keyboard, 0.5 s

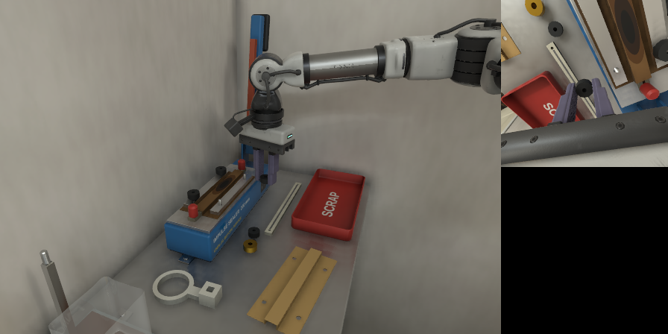R 33 332 649, 1 100 0, -79 0 62, 24. Base. Camera 428, 0 43 90, 100 0 0

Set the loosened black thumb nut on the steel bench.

> d1 f48 e58 x10
